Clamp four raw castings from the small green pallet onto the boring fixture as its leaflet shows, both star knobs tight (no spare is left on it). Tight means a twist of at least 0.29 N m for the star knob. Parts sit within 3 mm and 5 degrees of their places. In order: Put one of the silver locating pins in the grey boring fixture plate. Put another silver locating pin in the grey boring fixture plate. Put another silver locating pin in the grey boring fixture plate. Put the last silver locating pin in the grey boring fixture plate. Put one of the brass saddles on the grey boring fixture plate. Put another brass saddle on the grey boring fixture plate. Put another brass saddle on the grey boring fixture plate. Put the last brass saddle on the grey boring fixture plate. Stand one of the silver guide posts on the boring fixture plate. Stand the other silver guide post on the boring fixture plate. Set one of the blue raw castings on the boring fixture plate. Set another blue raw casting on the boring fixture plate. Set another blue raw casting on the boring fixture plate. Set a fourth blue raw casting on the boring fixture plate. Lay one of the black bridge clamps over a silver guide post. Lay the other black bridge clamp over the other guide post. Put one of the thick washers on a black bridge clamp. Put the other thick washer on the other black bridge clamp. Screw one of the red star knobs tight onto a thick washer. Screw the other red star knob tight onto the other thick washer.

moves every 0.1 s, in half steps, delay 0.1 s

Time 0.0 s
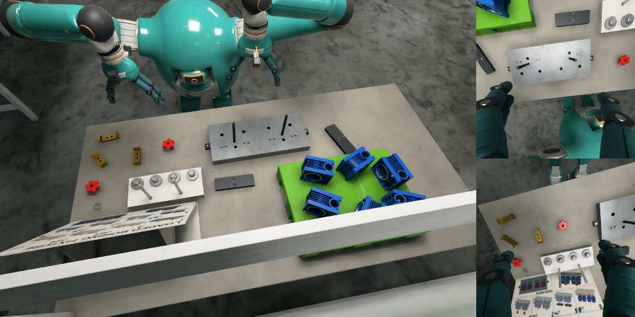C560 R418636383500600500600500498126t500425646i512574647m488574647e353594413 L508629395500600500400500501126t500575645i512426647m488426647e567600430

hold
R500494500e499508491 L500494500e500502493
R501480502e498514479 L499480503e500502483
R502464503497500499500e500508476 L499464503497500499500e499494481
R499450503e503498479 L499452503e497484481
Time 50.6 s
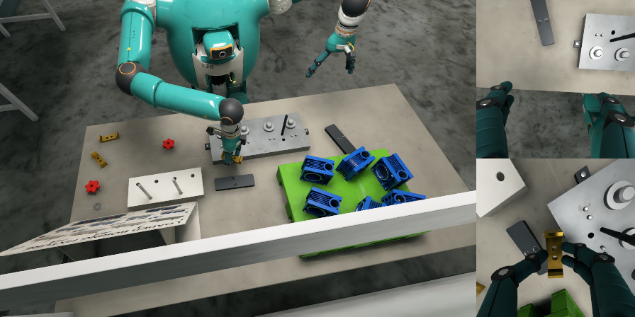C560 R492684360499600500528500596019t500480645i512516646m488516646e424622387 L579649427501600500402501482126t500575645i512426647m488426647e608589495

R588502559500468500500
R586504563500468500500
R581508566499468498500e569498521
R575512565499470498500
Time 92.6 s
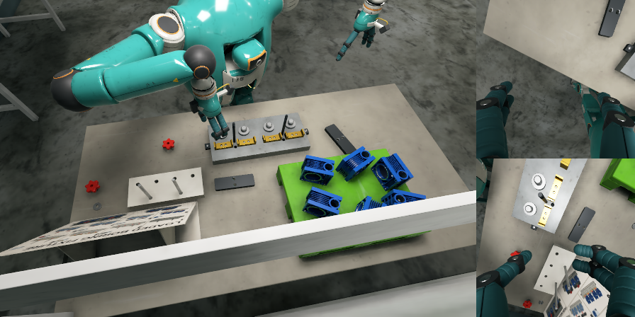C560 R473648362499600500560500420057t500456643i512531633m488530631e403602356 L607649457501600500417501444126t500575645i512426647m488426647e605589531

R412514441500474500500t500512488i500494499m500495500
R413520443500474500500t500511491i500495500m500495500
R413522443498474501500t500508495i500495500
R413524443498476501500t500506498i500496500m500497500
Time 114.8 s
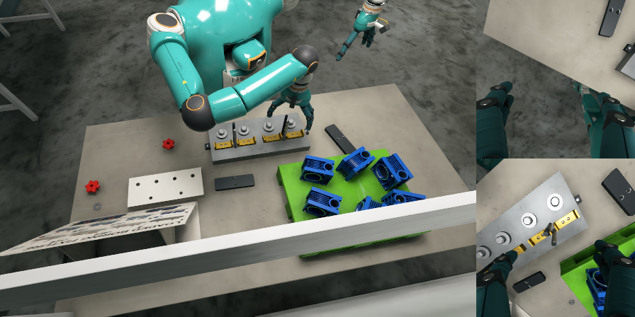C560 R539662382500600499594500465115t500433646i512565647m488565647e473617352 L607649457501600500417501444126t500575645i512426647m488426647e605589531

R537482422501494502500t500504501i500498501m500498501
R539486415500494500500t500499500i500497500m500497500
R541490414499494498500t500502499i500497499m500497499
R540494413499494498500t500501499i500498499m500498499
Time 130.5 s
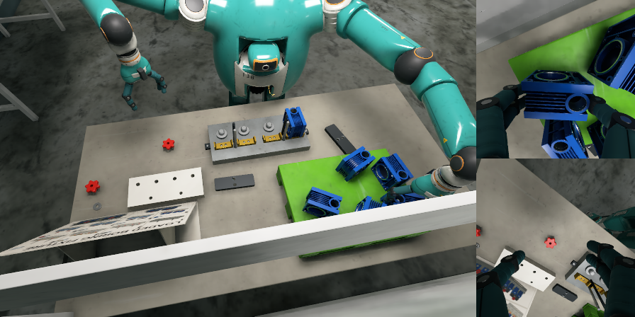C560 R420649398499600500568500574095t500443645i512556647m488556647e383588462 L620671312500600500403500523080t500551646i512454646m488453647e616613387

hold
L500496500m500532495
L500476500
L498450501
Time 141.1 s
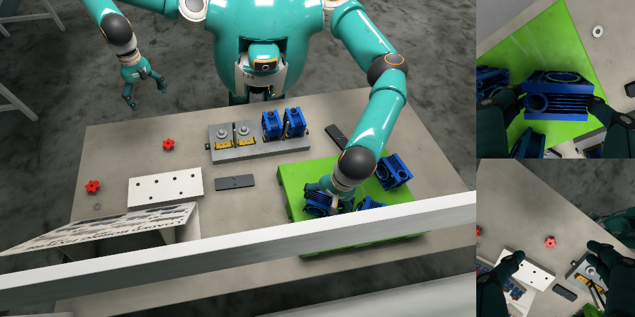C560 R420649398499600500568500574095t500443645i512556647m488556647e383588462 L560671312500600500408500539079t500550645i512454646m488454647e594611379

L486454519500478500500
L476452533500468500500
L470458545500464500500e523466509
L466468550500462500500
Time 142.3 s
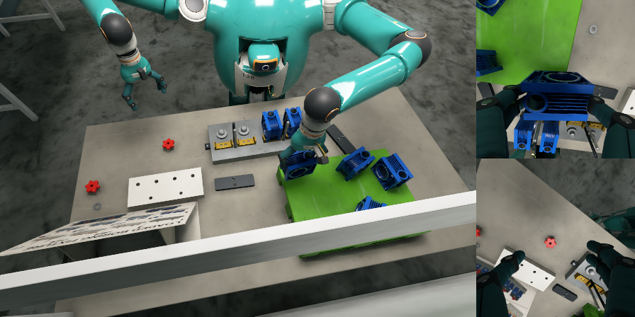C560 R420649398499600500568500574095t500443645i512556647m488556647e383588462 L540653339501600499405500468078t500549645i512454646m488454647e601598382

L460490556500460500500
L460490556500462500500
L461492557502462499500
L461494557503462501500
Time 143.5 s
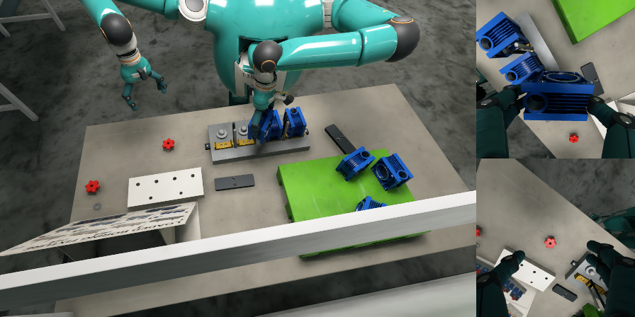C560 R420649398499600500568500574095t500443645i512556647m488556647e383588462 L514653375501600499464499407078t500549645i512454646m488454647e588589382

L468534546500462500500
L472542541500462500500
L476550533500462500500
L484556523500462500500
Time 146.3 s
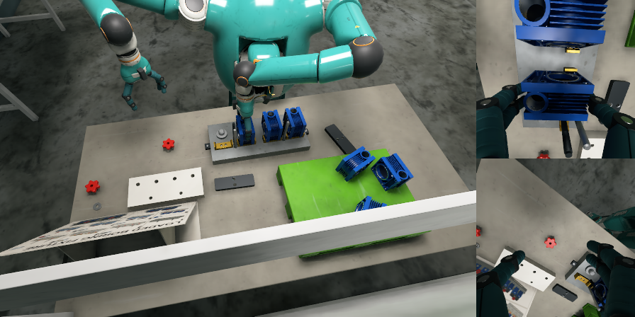C560 R420649398499600500568500574095t500443645i512556647m488556647e383588462 L503679388501600497517497401084t500552645i512451647m488451647e572599379

Lt500506500i500492500m500492500
Lt500503500i500495499m500495499
hold
L500496500
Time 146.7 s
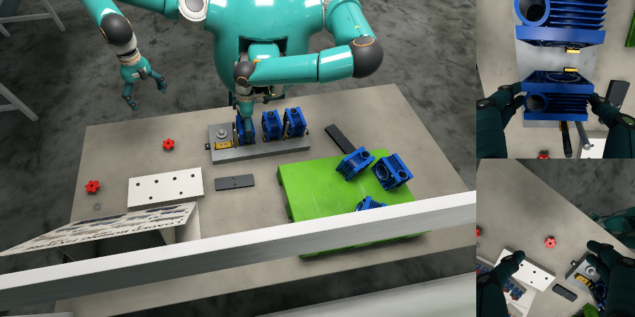C560 R420649398499600500568500574095t500443645i512556647m488556647e383588462 L503679388501600497517497402096t500558645i512444647m488444647e572599379

L500476500
L502452499t500502500i500498500m500498500e506464506
L509428496t500504500i500496500m500496500
L520416491500502500500
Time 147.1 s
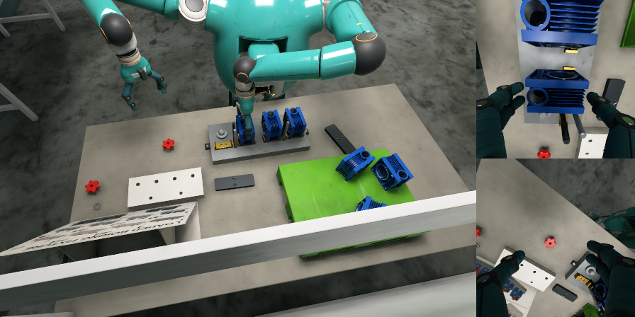C560 R420649398499600500568500574095t500443645i512556647m488556647e383588462 L503674388501600497517497401097t500558645i512444646m488444646e573596379

L544420480500512500500
L570436467500524500500
L586454459500532500500
L592470455502534499500
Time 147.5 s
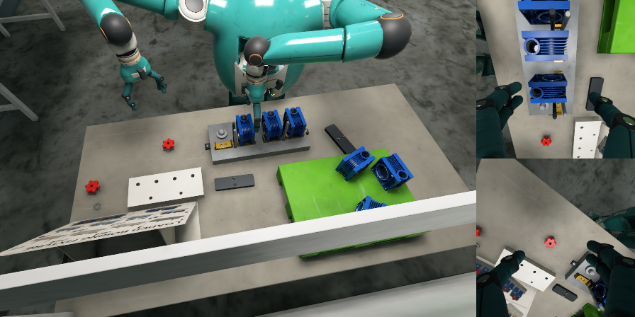C560 R420649398499600500568500574095t500443645i512556647m488556647e383588462 L512657384500600496508496400103t500561645i512440646m488441646e586587382

L597482454502536499500
L598490453502538499500
L598496453502538499500
L597500454499538498500
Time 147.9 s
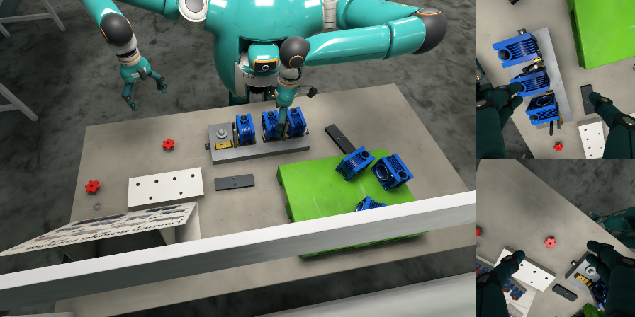C560 R420649398499600500568500574095t500443645i512556647m488556647e383588462 L533652375499600497481497402104t500561645i512440646m488440646e607589387

L596502452499538498500e572508538
L597504451502538499500
L598506453502538499500
L597508454499538498500
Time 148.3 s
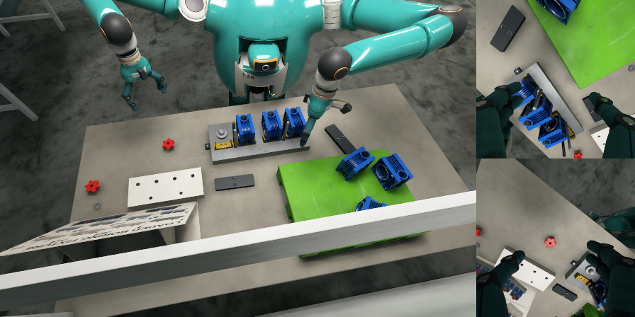C560 R420649398499600500568500574095t500443645i512556647m488556647e383588462 L555652365499600498454498411104t500561645i512440646m488440646e623591396

L597508454499538498500
L597512454502538499500
L594516453502536499500
L591518456499536498500e526510524
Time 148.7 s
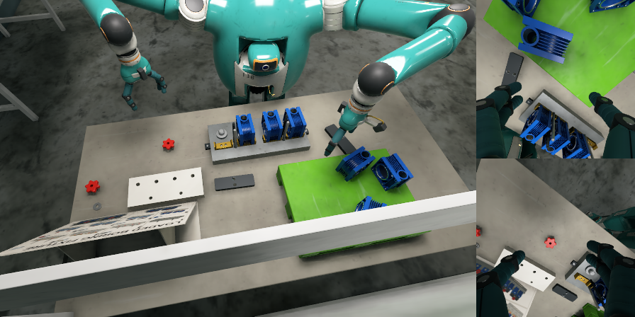C560 R420649398499600500568500574095t500443645i512556647m488556647e383588462 L576654355499600499431499428104t500561645i512440646m488440646e634595403

L571524466499530498500e516504516
L548526478499522498500e511510509
L524518489499512498500e505508504
hold
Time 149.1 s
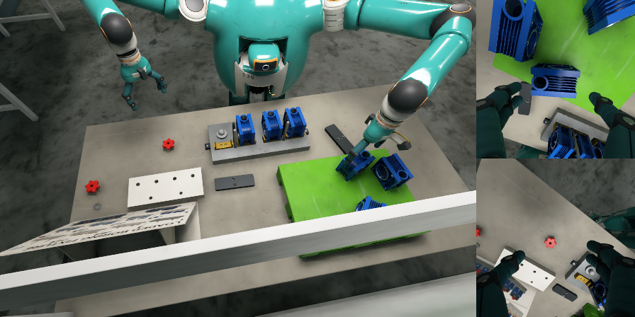C560 R421649398499600500568500574095t500443645i512556647m488556647e383588462 L592659348500600500417500445104t500561645i512440646m488440646e638597407

hold
L500502500500500500500
hold
hold
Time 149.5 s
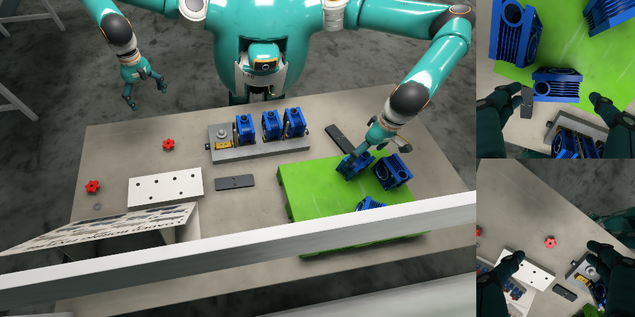C560 R420649398499600500568500574095t500443645i512556647m488556647e383588462 L593660347500600499416500446104t500561645i512440646m488440646e638598407

L497520499
L497542499t500493500i500506500m500505500
L499550498t500492500m500506500
L499542498i500507500m500506500
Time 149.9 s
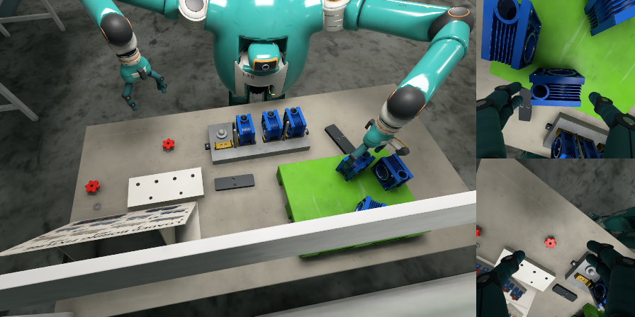C560 R420649398499600500568500574095t500443645i512556647m488556647e383588462 L593665347500600499416500446101t500560645i512441646m488441646e638599406

L500526500t500498500i500507500m500506500
Li500507500m500506500
Lt500499500i500507500m500506500
L500500500t500497500i500501500m500506500
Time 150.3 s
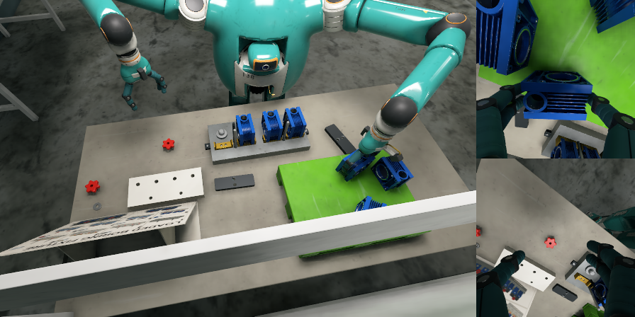C560 R421649398499600500568500574095t500443645i512556647m488556647e383588462 L593670347500600499416500446087t500554645i512450646m488449646e638602406

Lt500496500m500506500
Lt500495501i500506501
Lt500480500i500518500m500516500
Lt500466495i500528497m500527497
Lt500461493i500530496m500530496
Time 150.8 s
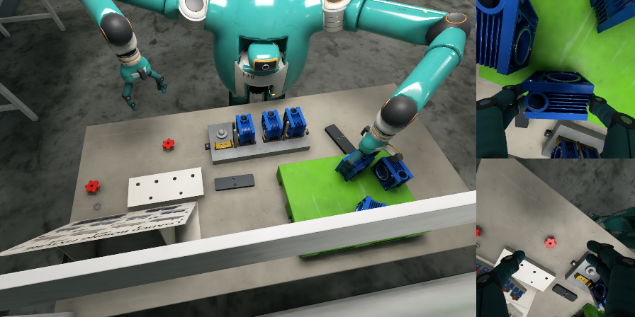C560 R420649398499600500568500574095t500443645i512556647m488556647e383588462 L593670347500600499416500446081t500552646i512453647m488453646e638602406

Lt500460492i500531495m500532495
Lt500460492i500532495
hold
L498496501500498500500
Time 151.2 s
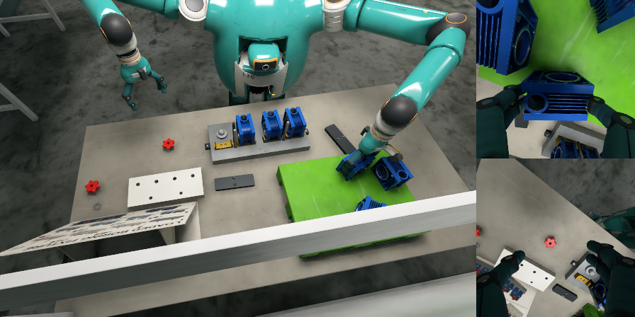C560 R420649398499600500568500574095t500443645i512556647m488556647e383588462 L593671347500600499416500446078t500550645i512454647m488454646e638602406

L496478501500496500500
L488454503500494500500
L463436513500488500500
L438430523500482500500
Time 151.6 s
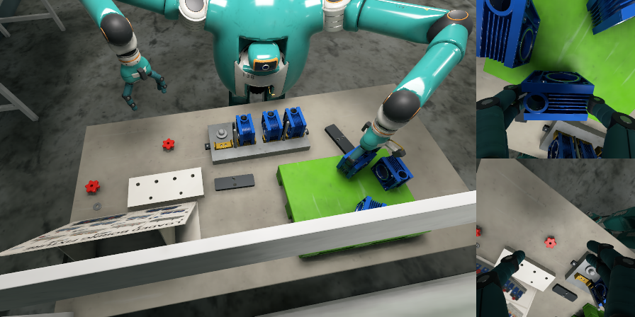C560 R421649398499600500568500574095t500443645i512556647m488556647e383588462 L591664348500600499418500443078t500550645i512454647m488454646e638600406

L421432526500478500500
L414438529500476500500e467468476
L410444532501478502500e459468472
L410448532501478502500e457472471
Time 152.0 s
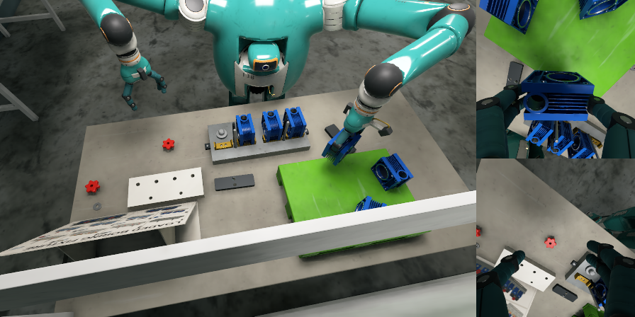C560 R420649398499600500568500574095t500443645i512556647m488556647e383588462 L574650353500600499429499430078t500550645i512454647m488454646e632594402

L408448531500478500500e448470470
L406452532500478500500e443470469
L406454532498478501500e439470471
L407456534501476502500e434468474
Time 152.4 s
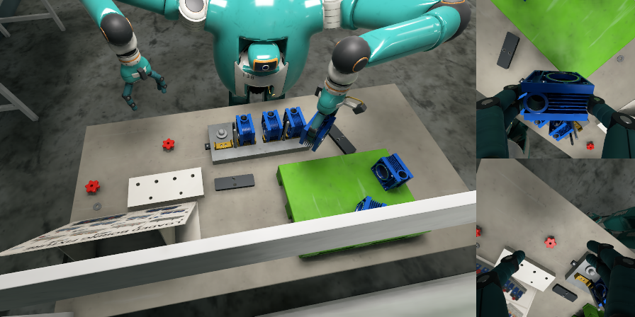C560 R420649398499600500568500574095t500443645i512556647m488556647e383588462 L553640360500600498441499419078t500550645i512454647m488454646e621587395

L407454534501476502500
L404456533498478501500
L404462533498478501500
L403464534501478502500
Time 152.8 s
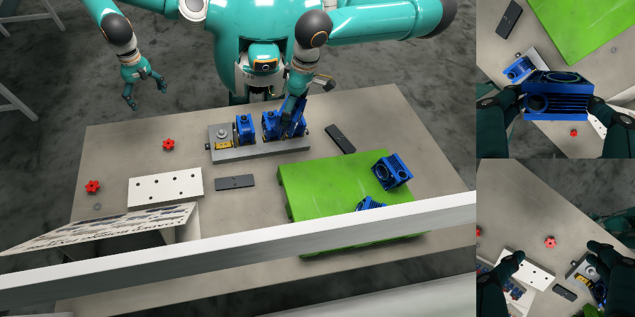C560 R421649398499600500568500574095t500443645i512556647m488556647e383588462 L532630367500600498456498410078t500550645i512454647m488454646e606580390

L401472535501478502500
L398480535498478501500
L398494535498478501500
L399508537498478501500
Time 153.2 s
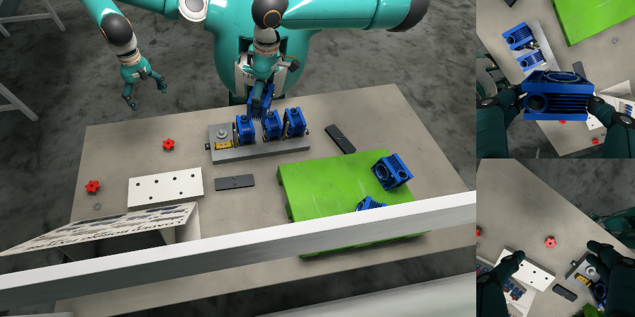C560 R421649398499600500568500574095t500443645i512556647m488556647e383588462 L510625374499600498472497404078t500550645i512454647m488454646e586575387

L404530533500478500500
L412550530499478503500
L427570525499478503500e431518501
L441582520498478501500
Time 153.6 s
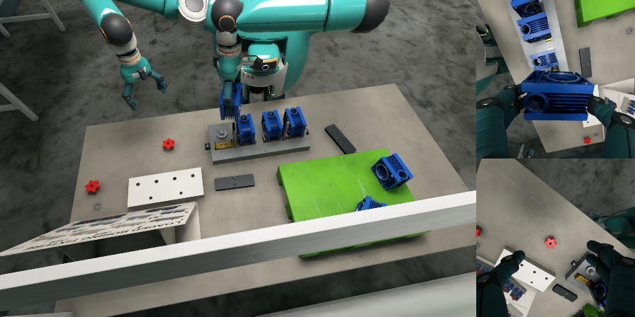C560 R420649398499600500568500574095t500443645i512556647m488556647e383588462 L490633381499600497488497401078t500550645i512454647m488454646e566575387

L457594515498478501500
L469600511498478501500
L481604508500478500500
L487602506500478500500
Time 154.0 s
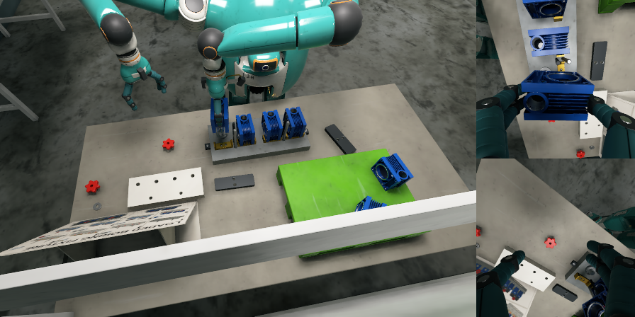C560 R420649398499600500568500574095t500443645i512556647m488556647e383588462 L481655384500600496505496400078t500550645i512454647m488454646e555582387

L492584503499482503500
L497562502499488503500
L501532502500494500500
hold
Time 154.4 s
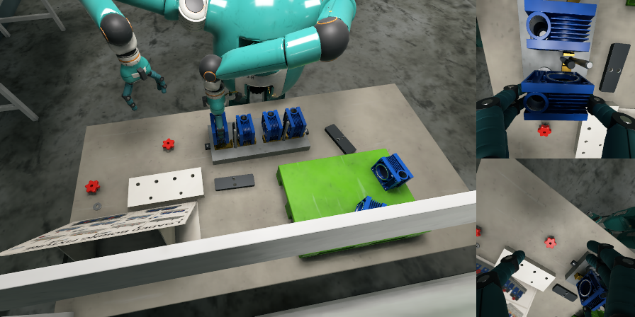C560 R420649398499600500568500574095t500443645i512556647m488556647e383588462 L479672384500600497517497402078t500550645i512454647m488454646e551591385

hold
hold
L506506501497500499500
L510510501
L508510502497498499500
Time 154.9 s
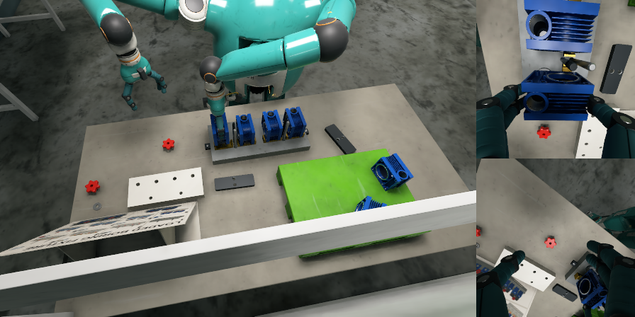C560 R420649398499600500568500574095t500443645i512556647m488556647e383588462 L480672384500600496518496402078t500550645i512454647m488454646e550592385

L503508501
L500508500
L500512500
L500518500
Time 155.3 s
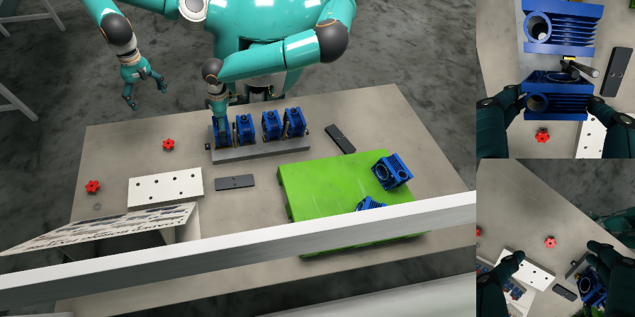C560 R420649398499600500568500574095t500443645i512556647m488556647e383588462 L481675384501600495519495402078t500550645i512454647m488454646e551592384

L500520500
L500514500
hold
hold
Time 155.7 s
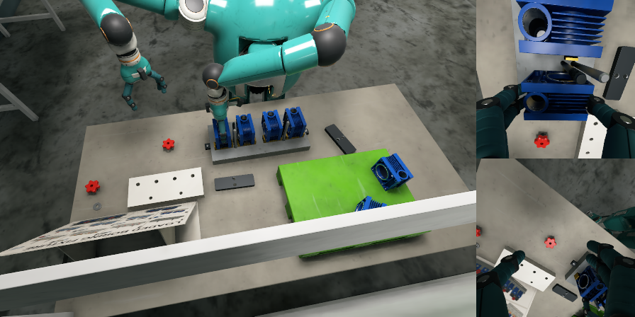C560 R420649398499600500568500574095t500443645i512556647m488556647e383588462 L481679384501600495519495402078t500550645i512454647m488454646e550595384

Lt500470496i500524497m500524497
Lt500490500i500508500m500508500
L500498500t500501500i500499500m500499500
Lt500502500i500498500m500498500
Lt500502500i500497500m500497500
Lt500503500i500497500m500497500
Lt500507500i500491500m500492500
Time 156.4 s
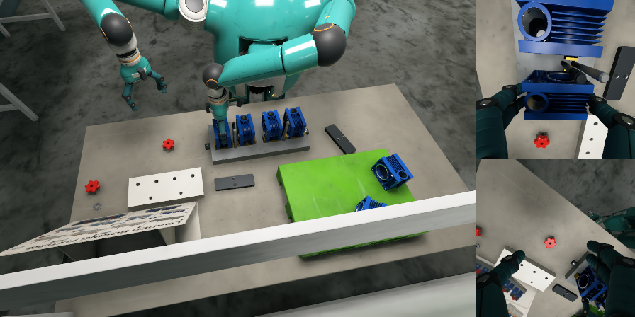C560 R420649398499600500568500574095t500443645i512556647m488556647e383588462 L481678384501600495519495402085t500553645i512451647m488451646e550594384

Lt500505500i500493500
Lt500502500m500495500
Li500499500m500499500
L500488500
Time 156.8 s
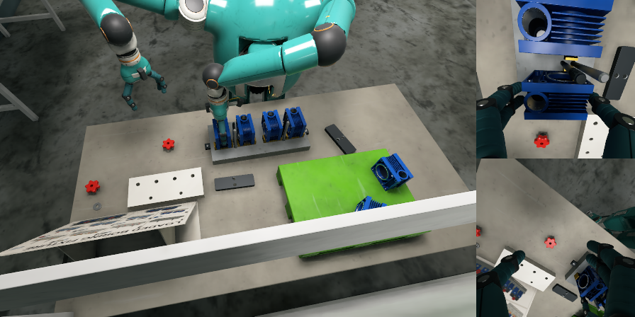C560 R420649398499600500568500574095t500443645i512556647m488556647e383588462 L481678384501600495519495402097t500558645i512444647m488444647e550594384

L500466500
L501438497t500489500i500508500m500509500
L502416492500502500500t500487500i500512500m500512500
L507414471503502501500i500512500m500512500
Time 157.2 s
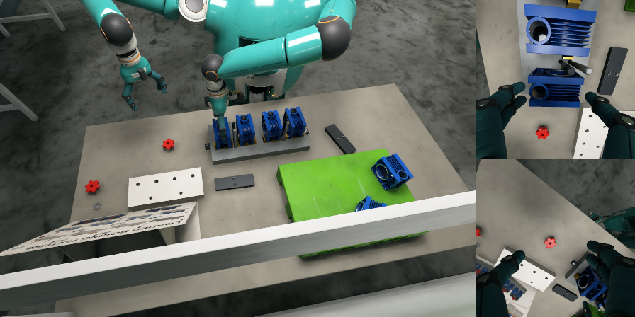C560 R420649398499600500568500574095t500443645i512556647m488556647e383588462 L481669384501600494518494402087t500552645i512448647m488448647e551590385

L517432440503502501500t500494500i500512500m500511500
L522468415i500505500m500505500
L526504403502502499500t500496500i500505500m500505500
L527534400502502499500t500505500i500501500m500501500
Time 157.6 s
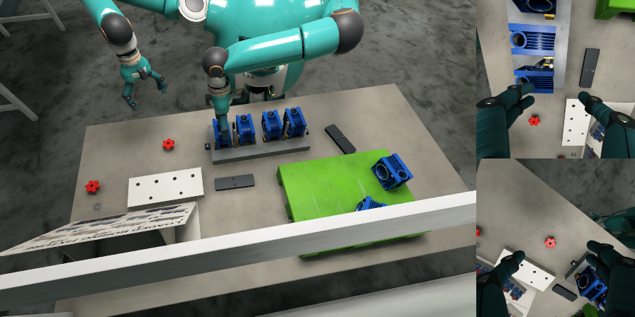C560 R421649398499600500568500574095t500443645i512556647m488556647e383588462 L485657370500600496517496401067t500544645i512459647m488459647e557586384

L523550405501502502500t500494500i500510499m500510499
L521562416501502502500t500496500i500502500m500501500
L519574424500502500500t500488499i500507499m500507499
L515588439500502500500t500498500i500497500m500497500
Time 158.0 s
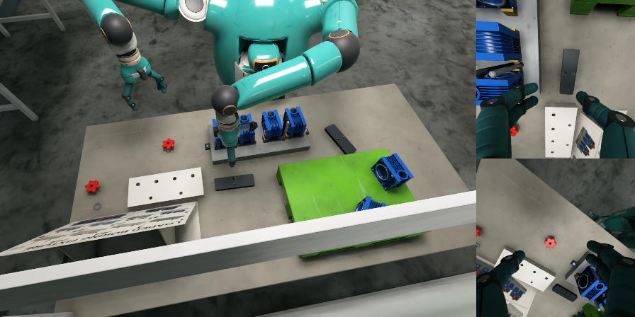C560 R421649398499600500568500574095t500443645i512556647m488556647e383588462 L491669351500600498515498401058t500540645i512465646m488465646e558597381

L511598456500502500500
L507592471m500496501
L503574486
L501548494500500500500t500501500
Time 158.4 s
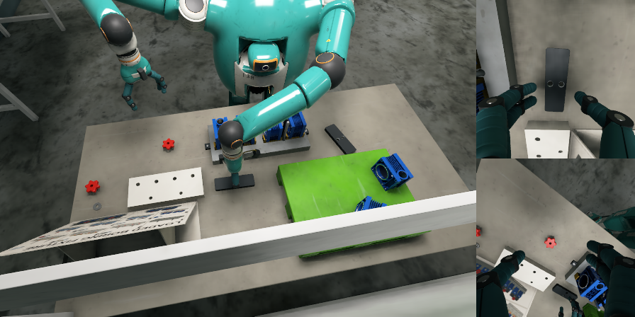C560 R420649398499600500568500574095t500443645i512556647m488556647e383588462 L493689342500600499514499401059t500538645i512463646m488462646e555611380

L500520500
hold
L500500500
hold
L500508500
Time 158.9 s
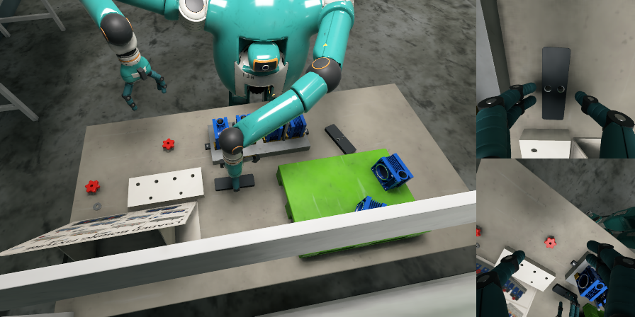C560 R420649398499600500568500574095t500443645i512556647m488556647e383588462 L493693342500600499514499401060t500539645i512462646m488462647e554615381

L498524501498502501500
L499534503t500495500i500505500m500505500
L499534503500500500500
L500524500t500495500m500505500
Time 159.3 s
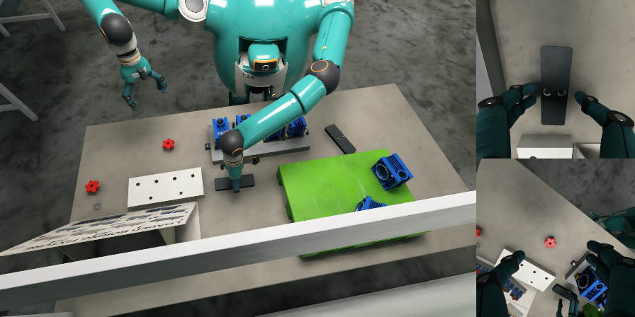C560 R420649398499600500568500574095t500443645i512556647m488556647e383588462 L493697342500600499513499401058t500538645i512463646m488463647e553618381

Lt500495500i500505500m500505500
Lt500495500i500505500m500505500
Lt500495500m500505500
Lt500495500i500505500m500505500
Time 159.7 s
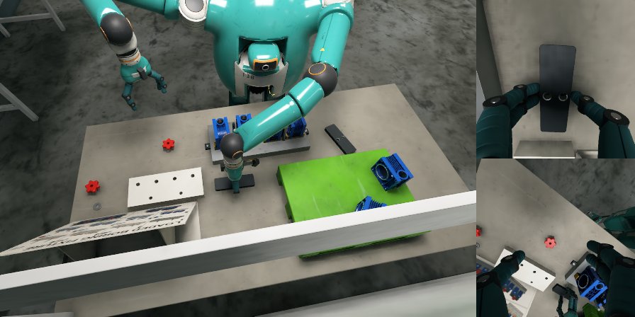C560 R420649398499600500568500574095t500443645i512556647m488556647e383588462 L493700342500600499514499401046t500532646i512469646m488467647e553620381

Lt500500499i500499500m500505500
Lm500505500
Lt500493498i500505499m500505499
Lt500478494i500516496m500514496
Lt500467487i500525492m500524492
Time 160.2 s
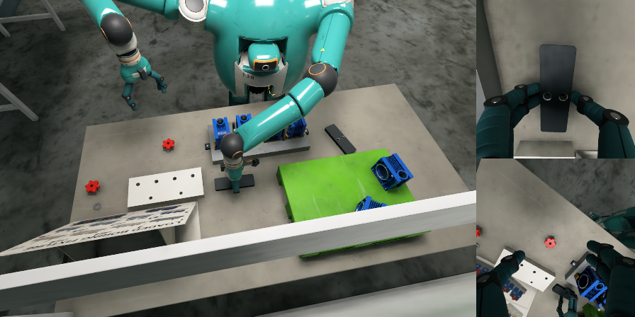C560 R421649398499600500568500574095t500443645i512556647m488556647e383588462 L493700342500600499514499401042t500530645i512470646m488470646e553620381

Lt500465485i500528491m500527491
L500490500
L499468503m500527491
L499436513
L499410527
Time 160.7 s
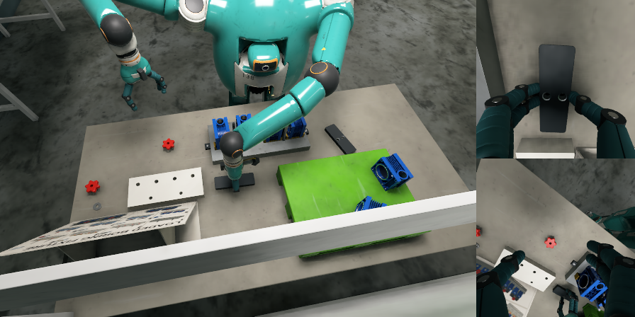C560 R420649398499600500568500574095t500443645i512556647m488556647e383588462 L493696342500600499514499401039t500527645i512471646m488471646e553618381

L501400545500498500500
L503400554
L501404559500498500500
L500408565e523428509
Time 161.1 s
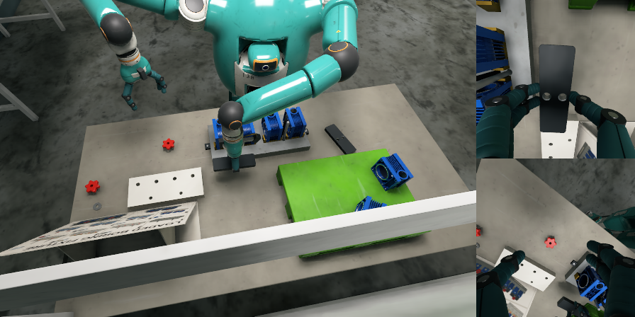C560 R420649398499600500568500574095t500443645i512556647m488556647e383588462 L493676352500600498515498401039t500527645i512471646m488471646e560603380

L501412569502498499500e518432512
L503416573e517438515
L502432578503498501500e516448513
L502456581e511458512
